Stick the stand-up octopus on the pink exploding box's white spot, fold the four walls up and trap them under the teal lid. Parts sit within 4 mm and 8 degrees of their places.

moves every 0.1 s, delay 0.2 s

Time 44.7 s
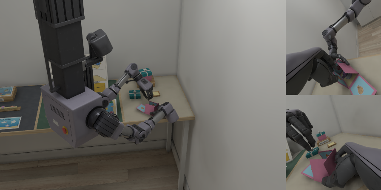C533 R520841720427553543547493588042t518506624i522541564m505585625r489538558l473536555e489810619 L508820727524597499432518571014t512470624i521442625m505442625r488457556l472460550e432801690

hold
R500501499502500500500 L494500513499493501500t503501500i501494500m500493500r500503510l501503509
R500503499504500500500 L488500526498487503500t503504500i501490500m500490500
R500504499505500500500 L484500532498484504500t503507500i501488500m500488500
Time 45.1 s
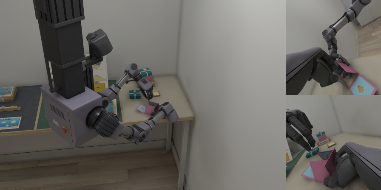C533 R520841720427553543547492588042t516506624i522541564m505586625r489538558l473536555e489811619 L508820728524597499431518570014t512470624i521441625m505442625r488457556l472460551e431801691

R500503499504500499500 L484500533498483503500t501510500i501488500m500488500r500500503
L484500533498483503500t500511500i501489500m500489500
R499501499501500500500 L484500532498484504500t500511500i501490500m500490500
L485500532498484504500
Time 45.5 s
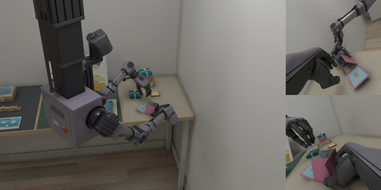C533 R520842720427551546547487587042t516506624i522541564m505586625r489538558l473536555e489811618 L502820740520598501417516554033t515477624i523429625m505429625r489460566l473463559e427801696

R500501500 L485500533498483503500
L484500533498483503500
L484501533498483504500
L485500532499484504500
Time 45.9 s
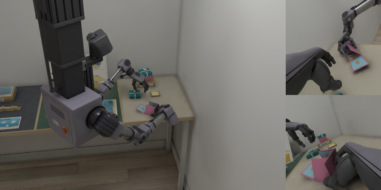C533 R520842720427550547547486587042t516506624i522541564m505586625r489538558l473536554e489812618 L495820754514599501406513531053t515487624i524419625m505419625r489460566l473463559e422799702

L485500533499484504500
L485500532498484504500
L486500528498485503500
L491500517500491502500
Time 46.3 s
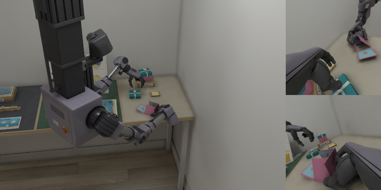C533 R520842720427550547547486587042t516506624i522541564m505586625r489538558l473536554e489812618 L487820770507600501400507503054t515488624i524419625m505419625r489460566l473463559e419794708

L497500506
Ri500501499m500504500
Ri500502499m500507500
Rm500508500 L500501499500500500500
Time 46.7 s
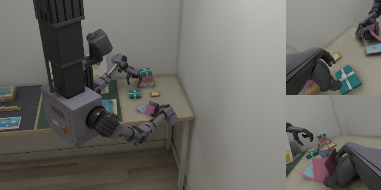C533 R520842720427550547547486587042t516506624i522541564m505586625r489538558l473536554e489812618 L484820777505600500400505492054t515488624i524419625m505419625r489460566l473463559e418792710

Ri500502500m500506500
Rm500501501
Ri500499501m500496500
Rm500494500
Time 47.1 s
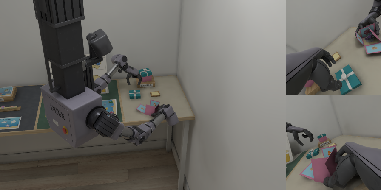C533 R520842720427550547547486587048t516506624i522543563m505596625r489538558l473536554e489812618 L484820777505600500400505492054t515488624i524419625m505419625r489460566l473463559e418793710

Rm500491500
Ri500499499m500491499l500501499
Ri500499499m500491499
Rm500495499
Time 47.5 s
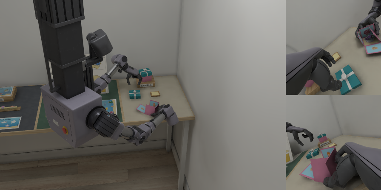C533 R520842720427550547547486587045t516506624i522542564m505591625r489538558l473536554e489811618 L484820777505600501400505492054t515488624i524419625m505419625r489460566l473463559e418793710

Rm500499500l500499500
Rm500505501l500499501
L500503500t500496500i500503500m500502500
L500511500t500494500i500505500m500505500
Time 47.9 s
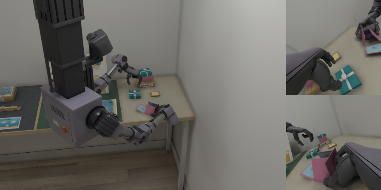C533 R520842720427550547547486587042t516506624i522541563m505585625r489538558l473536554e489811618 L484820777505600501400505492054t515488624i524419625m505419625r489460566l473463559e418793710

Rm500502500 L501520499
Ri500501500m500501499 L501525498t500496500i500504500m500505500
Ri500501501m500500499 L501525498t500496500i500504500m500505500
Rm500497499 L500522499500500499500i500504500m500505500
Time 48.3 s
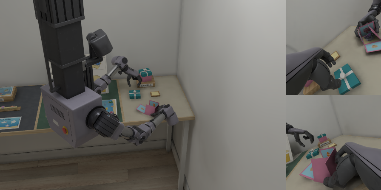C533 R520842720427550547547486587044t516506624i522541563m505590626r489538558l473536554e489812618 L484825777505600500400505492045t515483624i523423625m505423625r489460566l473463559e418794709

Rm500496500l500501500 L500518500t500497500i500504500m500505500
Rm500494500 L500516500t500496500i500504500m500505500
L500513500m500505500
L500507500t500496500i500503500m500505500
